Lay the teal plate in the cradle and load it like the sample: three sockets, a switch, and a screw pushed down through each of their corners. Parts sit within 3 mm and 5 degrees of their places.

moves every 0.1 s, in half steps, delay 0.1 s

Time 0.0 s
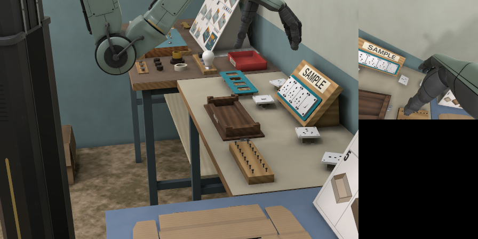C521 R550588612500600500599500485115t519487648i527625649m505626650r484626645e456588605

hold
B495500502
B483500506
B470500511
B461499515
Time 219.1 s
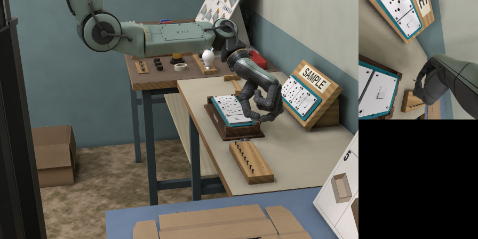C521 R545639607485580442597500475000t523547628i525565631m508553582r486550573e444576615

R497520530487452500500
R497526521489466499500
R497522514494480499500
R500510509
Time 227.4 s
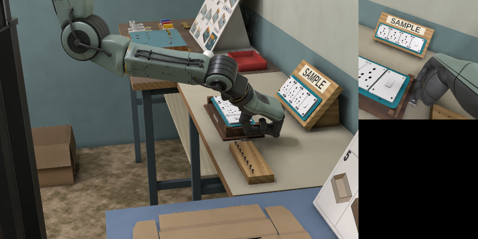C521 R547651613496594534599500514000t522545628i525563630m508553584r486550575e439577602

hold
Ri500499500
Rt500501500
hold
R502502505502500501500t500498500i500503500m500500501r500499501
R504502511504500500500t500494500i499509500m500499504r500499503
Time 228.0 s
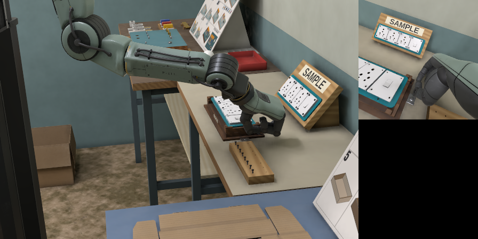C521 R547650612495594534599500514000t522546628i525563630m508553584r486550575e439577602

R503502512t500491500i498512500m500499505r500499505
R502504514502500501500i498510500
R501508512502500501500i499505500m500501502
R501510507503500499500
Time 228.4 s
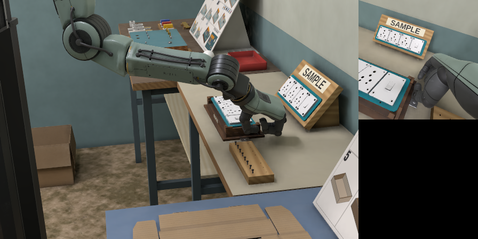C521 R548651615495593536599500514006t522538628i524575630m508552588r486548579e440577603

R502512505
R500512504
hold
hold
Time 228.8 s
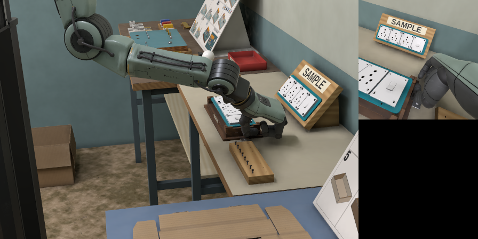C521 R548653617495593537599500514009t522537628i523576630m508553589r486548580e441577603

hold
R504500502t500499501
R506500501
R508500502t501500501
R508500502
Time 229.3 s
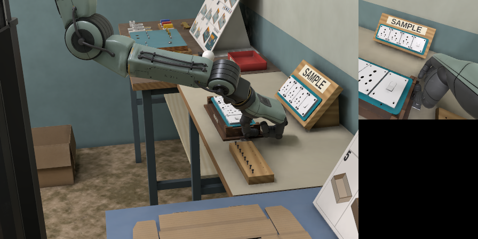C521 R548653617495593537599500514010t522536629i523576630m508553589r486548580e442577602

R508500502
R508500502
R508500502
R508500502
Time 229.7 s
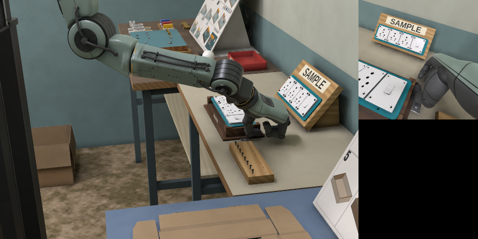C521 R550653617495593537599500514010t522536629i523576630m508553589r486548580e443576602

Rt501501499
hold
Rt502501499
hold
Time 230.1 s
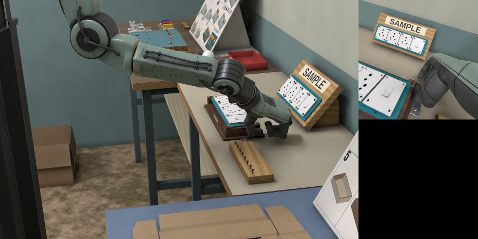C521 R551654617495593537599500514009t522536629i523576630m508553589r486548580e444576602

hold
R498498499t501500500
R496494498
R497488496
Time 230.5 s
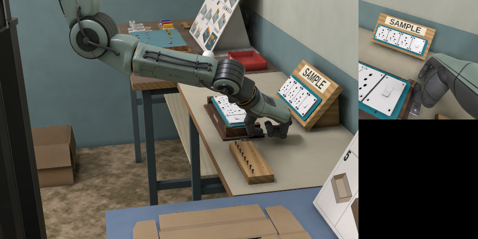C521 R551653617495593537599499514009t523537628i523576630m508553589r486548580e443576602

R500484491
R503478484
R507478481t499500500
R506486487
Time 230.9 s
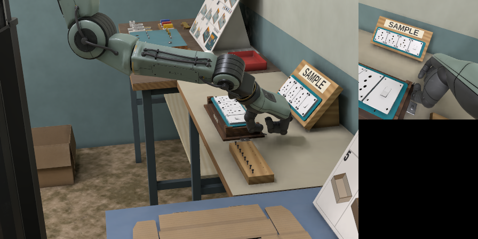C521 R551649614495593537599499514009t523537628i523576630m508553589r486548580e443576602

hold
hold
hold
R496486503495518502500t500503500i500497500
R496472505488536501500t500504500i501495500
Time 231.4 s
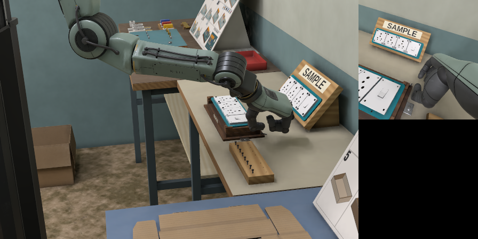C521 R552648613496593537599500512008t522537628i523576630m508553589r486548580e441577602

R494476508487542500500
R494486508488540501500i501496500
R496492507488540501500i500497500
R499494506490538502500t500502500
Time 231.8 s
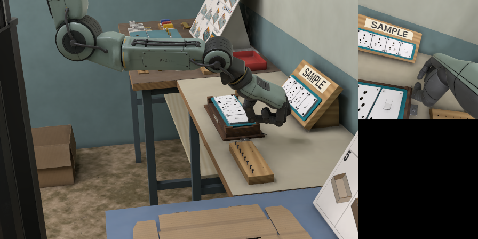C521 R551644614504596529599501485002t522541628i525571630m508553589r486548580e434578605

R497498505489538504500t500499500i499500500
R497498505489538504500t500501499i500498499m500500499r500500499
R496498507488540505500t500502500i500500501m500500501r501500500
R498498508488546507500t500501500i500499500m499500500r500500499
